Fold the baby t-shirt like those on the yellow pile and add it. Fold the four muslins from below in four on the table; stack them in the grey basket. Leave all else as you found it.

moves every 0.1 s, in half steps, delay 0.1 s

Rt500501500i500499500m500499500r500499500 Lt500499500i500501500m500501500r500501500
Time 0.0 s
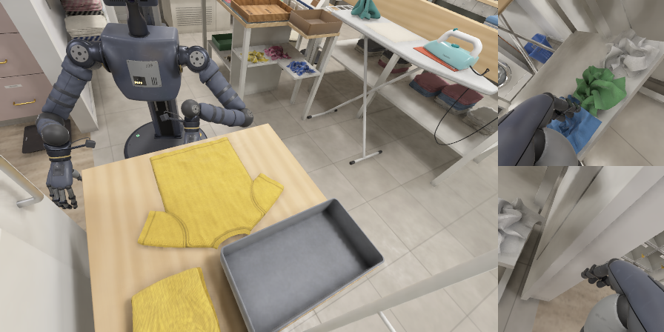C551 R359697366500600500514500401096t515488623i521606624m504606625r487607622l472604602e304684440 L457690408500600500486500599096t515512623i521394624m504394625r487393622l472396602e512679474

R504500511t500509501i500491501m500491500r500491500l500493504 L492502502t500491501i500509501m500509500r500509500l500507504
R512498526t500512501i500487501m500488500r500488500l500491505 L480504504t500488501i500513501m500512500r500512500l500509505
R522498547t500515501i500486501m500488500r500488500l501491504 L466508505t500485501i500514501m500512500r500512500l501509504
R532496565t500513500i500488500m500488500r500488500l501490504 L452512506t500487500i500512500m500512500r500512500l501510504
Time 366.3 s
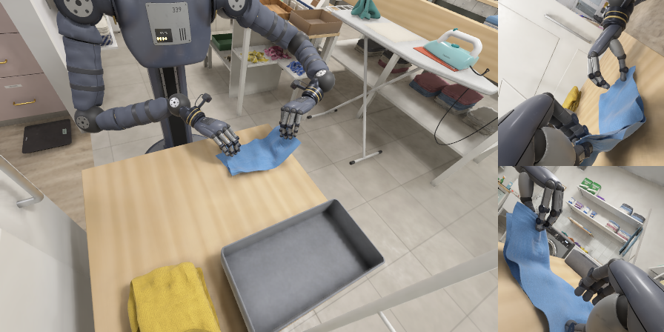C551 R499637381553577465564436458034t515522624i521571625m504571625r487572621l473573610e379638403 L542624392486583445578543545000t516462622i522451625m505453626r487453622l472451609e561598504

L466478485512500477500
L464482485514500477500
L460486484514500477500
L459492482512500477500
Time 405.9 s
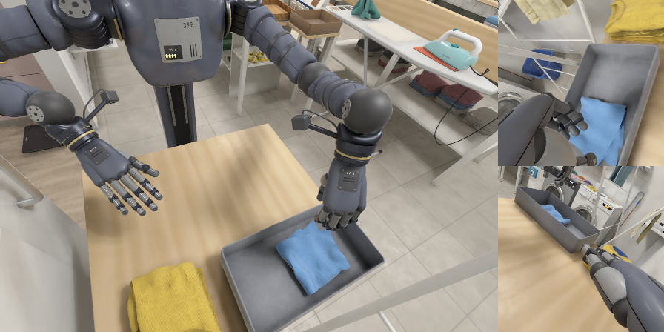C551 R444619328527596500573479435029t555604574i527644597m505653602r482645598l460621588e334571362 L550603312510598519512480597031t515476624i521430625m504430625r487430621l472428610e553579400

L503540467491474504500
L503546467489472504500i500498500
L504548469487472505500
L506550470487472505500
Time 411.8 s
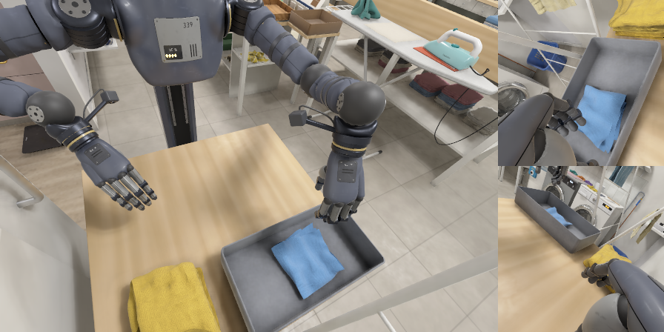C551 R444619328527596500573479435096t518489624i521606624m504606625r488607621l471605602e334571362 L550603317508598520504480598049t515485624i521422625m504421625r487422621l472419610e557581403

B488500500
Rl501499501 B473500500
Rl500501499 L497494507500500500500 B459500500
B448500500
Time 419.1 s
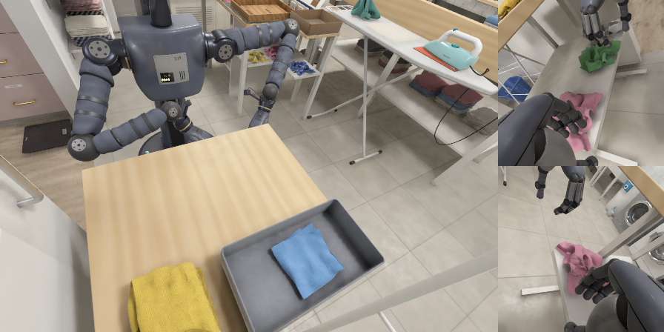C551 R470685421506600499597494477039t515520624i521574626m504574625r488575622l473577609e376653384 L523685447497600494537507593040t515481624i521426625m504425626r487425621l472423610e555598537

R500504500
L500500500
hold
hold
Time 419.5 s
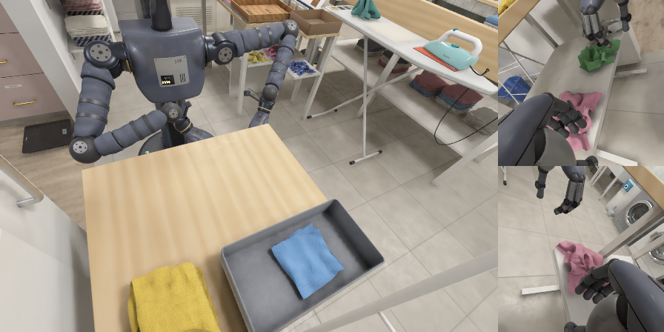C551 R470687421506600499597494477039t515520624i521574626m504574625r488575622l473577609e377655384 L523687447497600494537507593040t515481624i521426625m504425626r487425621l472423610e555599536

hold
R508512498500504500500 L503514495500494500500
R518526496500508500500 L506528489500486500500
R529540494500512500500 L509542482500478500500
R537550490500514498500 L510550478500474500500
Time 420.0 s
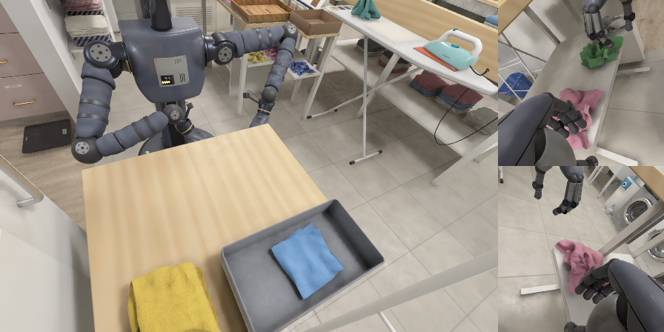C551 R472690420506600498596494474039t515520624i521574626m504574625r488575622l473577609e378657385 L524690446498600494532506594040t515481624i521426625m504425626r487425621l472423610e555604537

R540552488500516498500 L511552475500472500500
R540550484500516500500 L513550473500472498500
R539546480500516502500 L512546471500472498500
R538544478500516502500e529514514 L514544469502470500500
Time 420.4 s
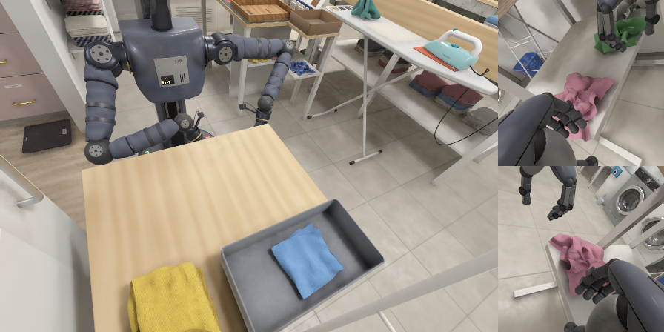C551 R480700418506600498593494464039t515520624i521574626m504574625r488575622l473577609e383664389 L526700441499600494513506599040t515481624i521426625m504425626r487425621l472423610e555622537

R538542476502514502500e531510512 L514540467504470499500
R536538474502514502500 L512536467504474499500
R526528478500510502500 L509528474502480500500
R519516484500508502500 L506518480502486500500
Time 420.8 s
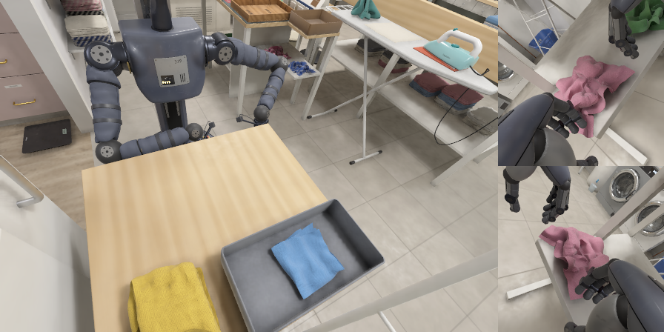C551 R488708413504600499589496455039t515520624i521574626m504574625r488575622l473577609e390666392 L529708435500600496494504600040t515481624i521426625m504425626r487425621l472423610e552641534

R511508492 L502508489500492500500
hold
hold
hold
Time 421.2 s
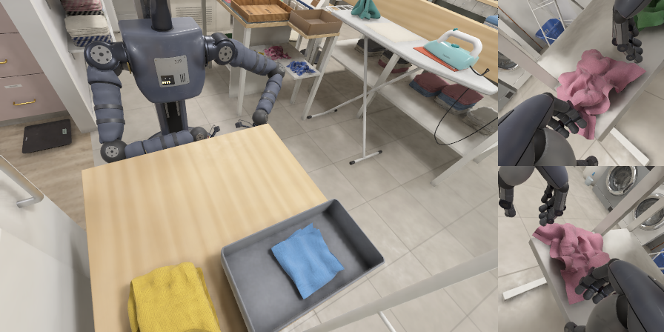C551 R491712411503600499587497450039t515520624i521574626m504574625r488575622l473577609e393667394 L530712431500600496485503599040t515481624i521426625m504425626r487425621l472423610e550647532

hold
R506504489500502500500 L506504491502498500500
R516510478500506502500 L510510480504496499500
R525518470503510505500 L514518469506492501500
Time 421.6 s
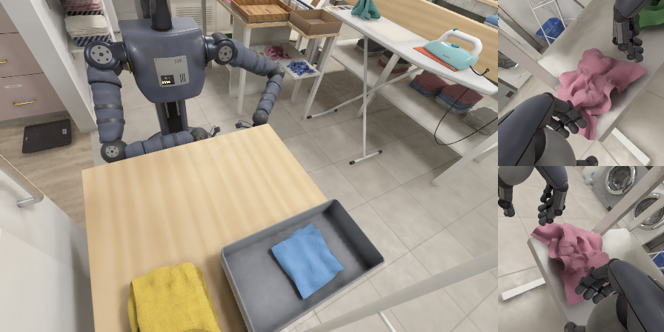C551 R492712409503600499586497449039t515520624i521574626m504574625r488575622l473577609e393667394 L531712430500600497484503599040t515481624i521426625m504425626r487425621l472423610e550647532

R528524468506512507500 L515526466508490500500
R525530472506512507500 L512530469508492500500
R518532478503512505500 L508534478507492503500
R510536488503510504500e517504511 L505536487504492501500
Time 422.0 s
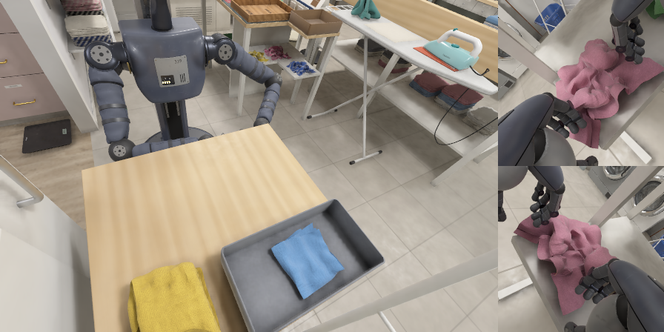C551 R497718403498600503582503442039t515520624i521574626m504574625r488575622l473577609e399667395 L534718424499600503478497597040t515481624i521426625m504425626r487425621l472423610e548656524

R505538495500506502500 L501538496504494499500
R500534500 L500534500502498500500
R498526502 L498526500
R495514503500502498500 L498514502496500499500
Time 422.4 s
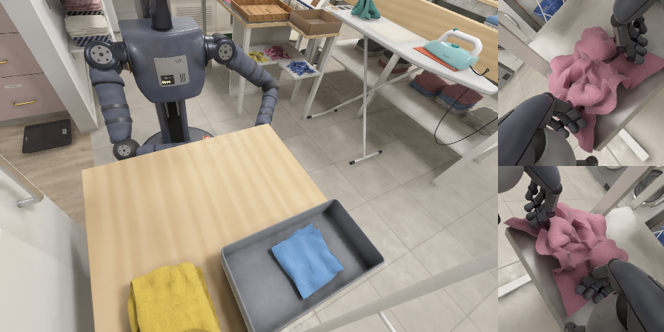C551 R498725402496600503579505439039t515520624i521574626m504574625r488575622l473577609e401669398 L534726423498600505475494597040t515481624i521426625m504425626r487425621l472423610e545661521

R489506506497504496500 L493508507494498499500i500499501
R479508508494506493500 L488508513491496498500
R474508512492508491500 L485510517489496496500i501499501
R470508512490508490500 L484512520487496497500
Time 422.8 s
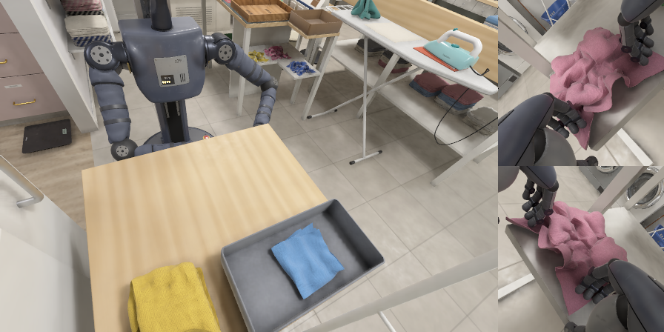C551 R496726403501600500577499437040t515520624i521575625m504574625r488575622l473577609e398671399 L533726424500600499473502596041t515481624i521425625m504425626r487425621l472423610e543662524

R470510514489508488500 L484512520487498497500
R468510515487508484500 L482512520483498495500
R466512515482508483500e459522517 L478514521478496494500i500503500
R466512515482508483500 L477514519476496493500m501502500
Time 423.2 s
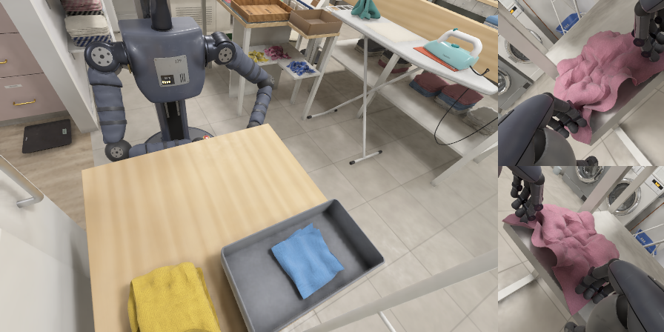C551 R490727406512599490573485433040t515520624i521575626m504575625r488575622l473577609e390676402 L530727427505599485470515594042t515481624i522424626m503424625r487425621l472423610e539663532

R468512515482508481500m500499501 L479516519474498493500
R478512511482506481500 L487514515474498493500
R485512507479504480500 L490514510474498493500m501503500
R493512504479502480500 L495512505474500491500i499501499e415536534
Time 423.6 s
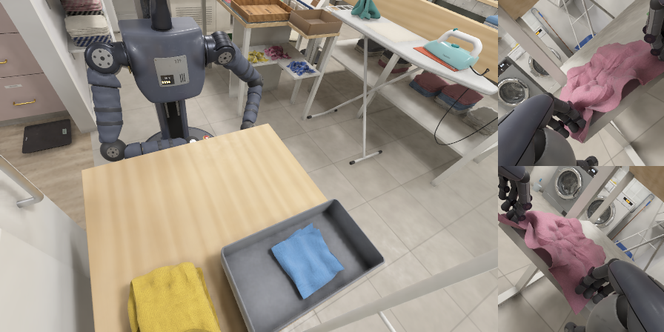C551 R485729408525594475566465433041t515519624i521574626m504576626r488575622l473577609e382680407 L527728429511594466470535589041t515481624i521426626m504424625r487425621l472423610e526669543

R495512503479502480500 L497512505472500492500m500504499e399540527
R496510501479502480500m499497499 L498510502472500492500
R496508501479500478500m499496499 L498508502471500490500i500499500
R498506500477500478500e497508513 L500506502471500490500
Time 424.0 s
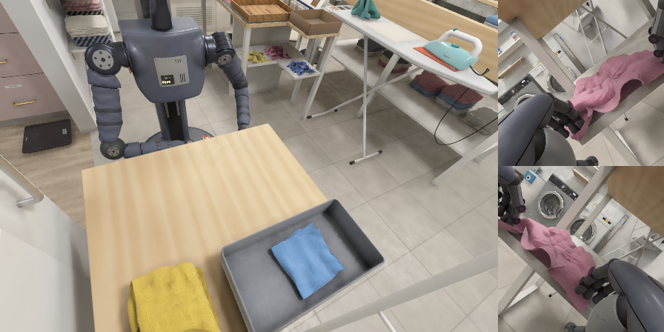C551 R485730408538584461558446440040t515519624i521574626m504575626r488575622l473577609e379683412 L527730429517584448473555579040t515481624i520427625m504427625r487425621l472423610e505678548

R498504500477500478500 L500506502472500492500m500500501
R500504500479500478500m501500500 L500506502472500492500m500499501
R500504500479500480500m501502500 L500504500471498490500m500498500
R502502500483500485500 L500502498478498492500
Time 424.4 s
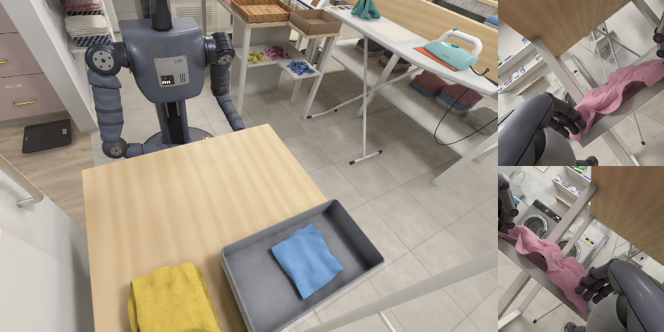C551 R485730407551569449548428450039t515519624i521574626m504573625r488575622l473577609e379685415 L527731429523570432478572566040t515481624i521426625m504427625r487425621l472423610e476687541

R502502500487500488500 L500502498485500495500m500499500
hold
hold
hold
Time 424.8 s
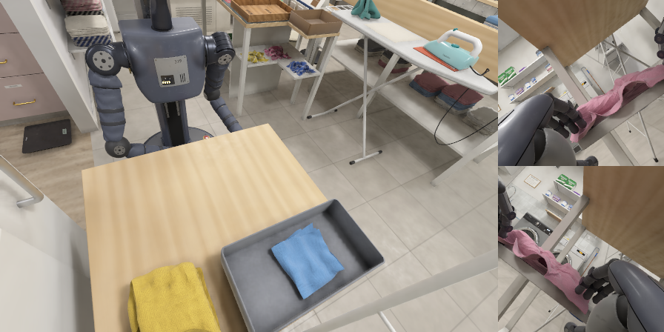C551 R486730407555561444543421456040t515519624i521574626m504574625r488575622l473577609e381686417 L527731428525562426480579559041t515481624i521426625m504426625r487425621l472423610e466689534

R504498497 L503498495
R505498497 L504498491
R507498496 L506496489
R507498496 L506496489
R507496496 L508496488
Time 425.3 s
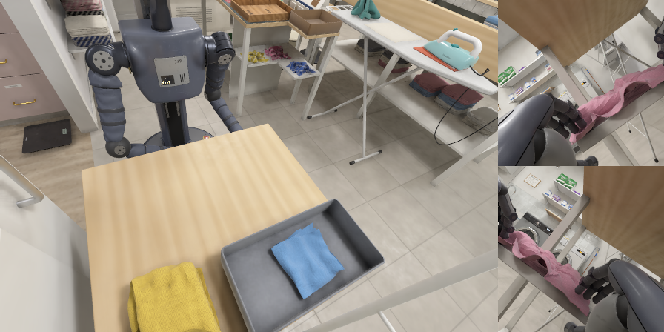C551 R487730407555562444543421456040t515519624i521574626m504574625r488575622l473577609e381686417 L528730427525562426480578559041t515481624i521426625m504426625r487425621l472423610e468689533

R507496496 L506498489
L503498493
hold
hold
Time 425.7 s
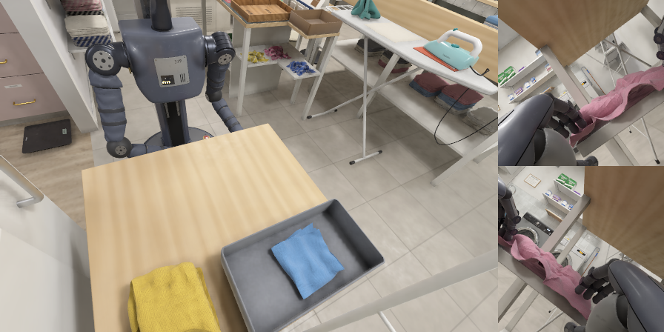C551 R488730406555562444543421456040t515519624i521574626m504574625r488575622l473577609e382686417 L529730424525562426480578559041t515481624i521426625m504426625r487425621l472423610e469690532

L500500500
hold
R500498500t500504500i500494500m500495500r500495500l500496500 Lt500496500i500504500m500505500r500505500l500504500
R498498500 L498498502
R496496503t500504500i500494500m500495500r500495500l500495500 L499494504i500504500m500505500r500505500l500504500
R496494503t500503500i500494500m500495500r500495500l500495500 L499494504t500497500i500504500m500505500r500504500l500505500
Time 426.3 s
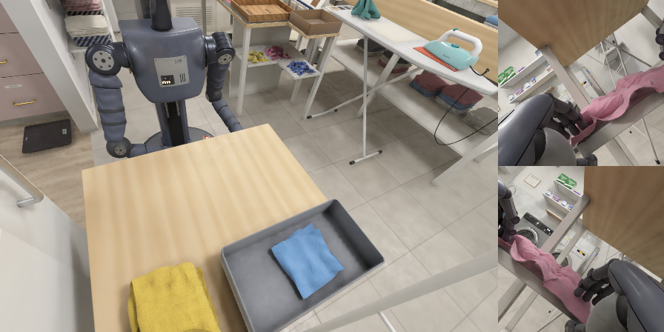C551 R488729406555562444543421456032t515523624i521569626m504570625r488571622l473574609e382686417 L529729425525562426480578559033t515478624i521429625m504430625r487430621l472427610e469690532

R498494502t500503500i500494500m500495500r500495500l500495500 L498494502t500497500i500504500m500505500r500504500
R498494502t500503500i500494500m500495500r500495500l500495500 L498494502t500497500i500504500m500505500r500504500l501505500
R496494503t500504500i500494500m500495500r500495500l500495500 L499494504t500497500i500504500m500505500r500504500l501506500
R496494503i500494500m500495500r500495500l500495500 L499494504t499497500i500504500m500505500r500504500l500506500
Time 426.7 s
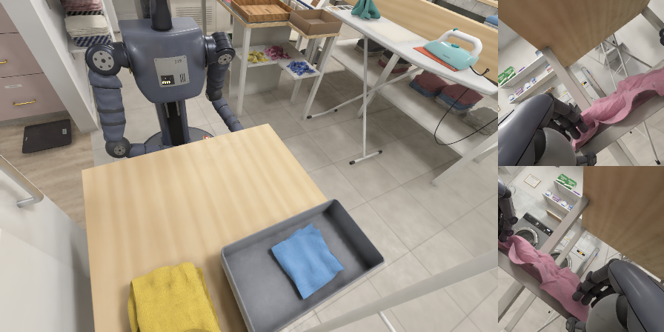C551 R487728407555562444543421456022t515526624i521562626m504564625r488565622l472567609e381686416 L529728425525562426480578559025t516475624i521434625m504436625r487435621l472432610e469689534

R496496503t500504500i500494500m500495500r500495500l500495500 L499496504t499497500i500504500m500505500r500504500l500506500
R496496503t500504500i500494500m500495500r500495500l500495500 L499496504t500496500i500504500m500505500r500504500l500506500
R497496505t500504500i500493499m500495500r500495500l500495500 L499496504t500496500i500504500m500505500r500504500l500506500
Rt500504500i500493499m500495500r500495500l500495500 L499496504t500496500i500504500m500505500r500505500l500506500
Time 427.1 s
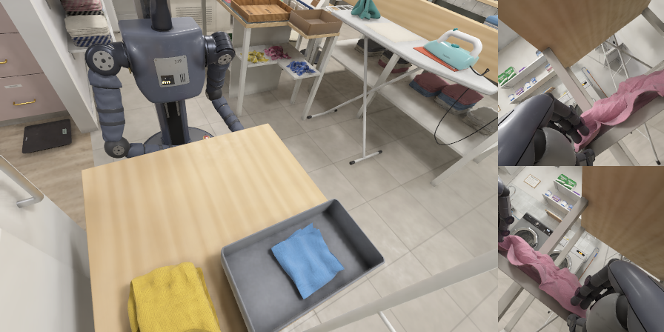C551 R487727407555562444543421456010t515531624i521554626m504558625r488558622l472561609e380686416 L529727426525562426480578559015t515471624i521439625m504442625r487440621l472441610e469689535

R498498502t500504500i500494499m500495500r500495500l500495500 L499498504t500496500i500504500m500505500r500505500l500506499
R496500503t500504500m500495500r500495500l500494500 L499500504t500496500i500504500m500505500r500505500l500506499
Rt500505500m500495500r500495500l500494500 Lt500496500i500504500m500505500r500505500l500506500
Rt500505500m500495499r500495500l501494500 Lt500496500i500505500m500506499r500505500
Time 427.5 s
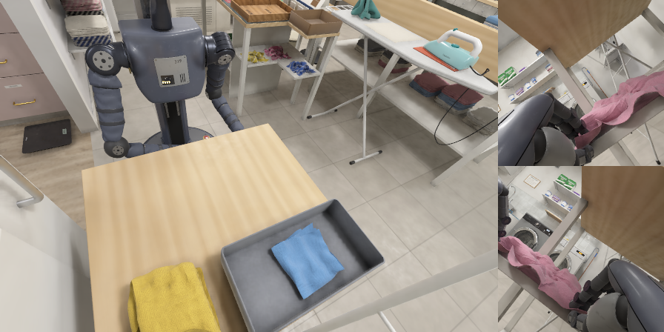C551 R486727408555562444543421456000t515535624i521548625m504551626r488552622l472554609e380686416 L528727427525562426480578559005t515466624i521444625m504449626r487446621l472448609e469688536

Rt500506500m500496500r500496500 Lt500496500i500505500r500505500
Rt500507500 Lt500495500i500505500m500503500r500505500
Rt500508499 Lt500494500i500506499
Rt502518494i498490496m500495497 Lt500493499i500506498
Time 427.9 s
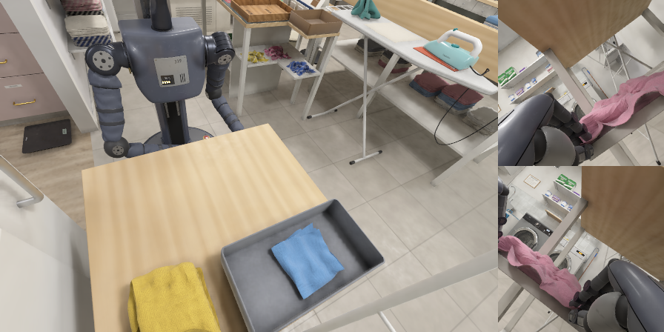C551 R486727408555562444543421456000t515537626i522550625m504548626r488548622l473549609e380686416 L528727427525562426480578559000t515464625i521447626m504451626r487451622l472451609e469688536

Rt504533484i497481491m501490494 Lt501489497i500507498m500505498
Rt507543475i497475487m501487492 Lt502473489i499515494m501509495
Lt505460479i497522489m502513492
Rt507540476 Lt506457475i494524487m502514491
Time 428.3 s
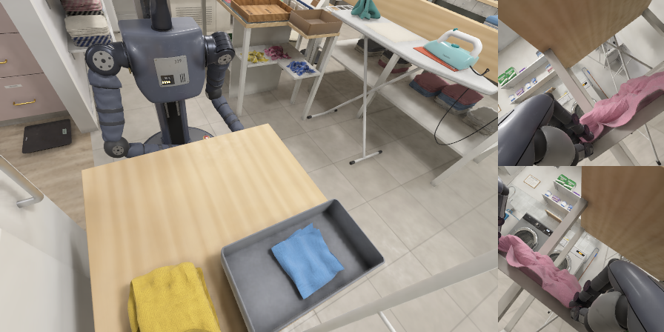C551 R486726408555562444543421456000t513541624i521548625m506548626r488547622l473549609e380686416 L528726427525562426480579559000t514459624i525452625m504451627r487453622l472451609e469688536

Lt507463478i493519490
Lt507464478i495521489m503514492
hold
Li496523488
hold
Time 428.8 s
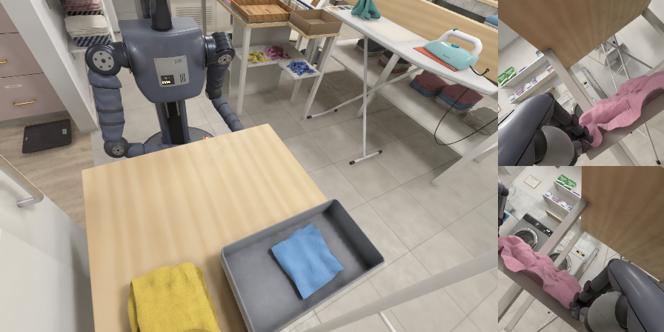C551 R486726408555562444543421456000t513542624i521548625m505548626r488547622l473549609e380686416 L528727427525562426480578559000t513456623i522452625m504451626r487453622l472451609e469688536

R498500500
R498494502505500503500 L500494502504504501500t508464478
R497488505507498507500 L501486506509508502500
R495478505511496512500e486488480 L500478510515512503500
R493470507515496515500e483486475 L499472513521514504500
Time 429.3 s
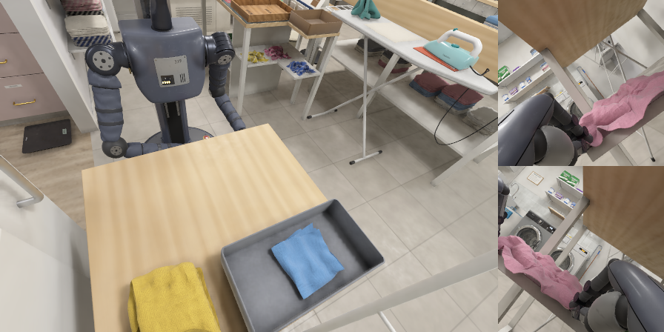C551 R485725409553566447546425454000t513542624i521548625m505548626r488547622l473549609e378686416 L528725428521566428481575563000t513456623i522451625m504451627r487453622l472451609e473687540

R494466509518494517500 L499468515524516505500
R492468510516494517500 L499468515522518506500
R492468512516492517500 L499468515521518504500
R492470512514492518500 L499468515523520501500
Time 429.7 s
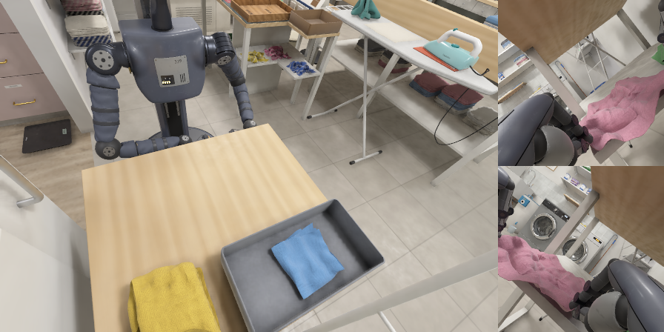C551 R484719411547576456556435448000t513543624i521548625m505549626r488547622l473549609e375683411 L528720431512576436487565575000t513455623i522452625m504450627r487453622l472451609e501676553

R492470512514490518500 L497470517523520501500
R492472510514488518500 L497470517522520499500
R490470510514488518500e501476467 L497470517522520499500
R490470512514488518500e503474467 L497470515522520499500
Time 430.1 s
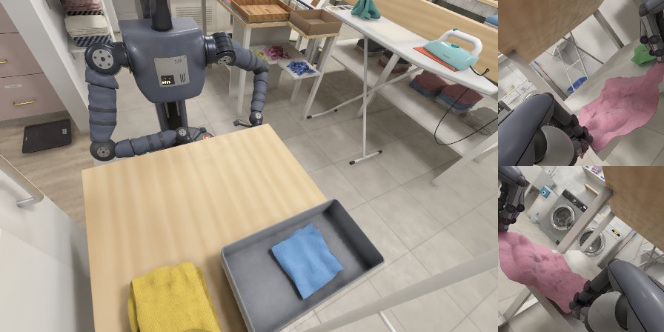C551 R482713414539586468567449446000t512543623i521548625m505549626r488547622l473549609e373680406 L527713435503586449497551586000t512455623i521452625m504450627r487453622l472451609e532654554

R491470514514488518500e506476470 L497470515522520499500
R491468514512488518500e508476472 L497468517522520499500
R491466514512488518500e512476471 L495466517522520499500
R493464514514488518500e514474471 L497464517522520498500
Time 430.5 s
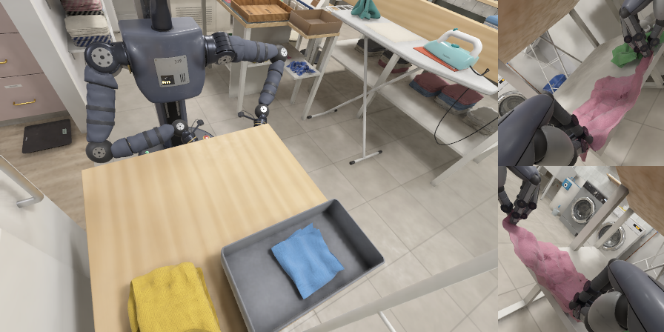C551 R479706417529594481579466449000t512544623i521548625m505549626r488547622l473549609e375674399 L526706440496594466512534593000t512455622i521452625m504449628r487453622l472451609e550630544

R493462514512486518500e518470470 L498462519522520496500
R493458514510484518500e524466468 L496456519522520496500
R491454516510484520500 L492454520521520494500
R491452516510484520500 L491452518521518494500
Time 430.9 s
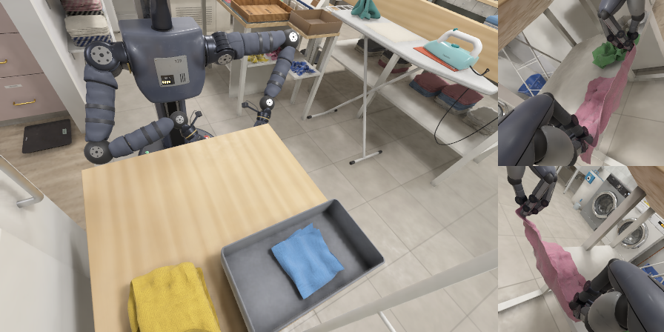C551 R477698421517598491588481456000t512544623i521548625m505550627r488547622l473549609e378668393 L525698444495598482527519594000t512454622i521452625m504449628r487453622l472451609e557607533

R494460511508486517500 L495460515518514496500
R496472509506490511500 L496472511512510498500
L499488506
L500496502
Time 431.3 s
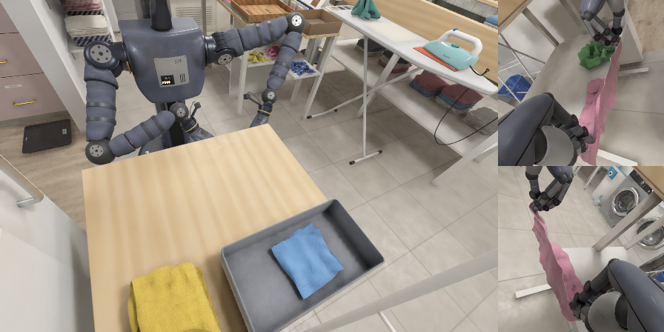C551 R475690424507600498593492463000t512545623i521548625m505550627r488547622l473549609e384662388 L523691448497600493536507593000t512454622i521452625m504448628r487453622l472451609e556587522

R500500500
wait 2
R498498498 L500498500
R498492498e499486496 L500492500e499488496
R500480500e502474498 L500480500e501478496
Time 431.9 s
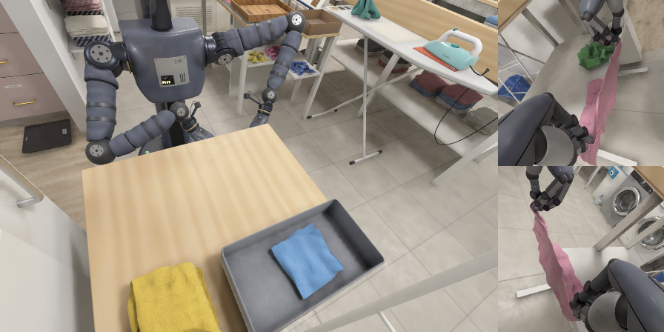C551 R475690424507600498593493463000t512545623i521548625m505550627r488547622l473549609e384662388 L523690448497600493536508593000t512454622i521452625m504448628r487453622l472451609e556586522

R500468500e500466500 L500468500e502468498
R500460500e500460500 L500460502e500460500
R498452500e502456498 L500452502e496450501
R498448500e504456497 L500448500e496448501
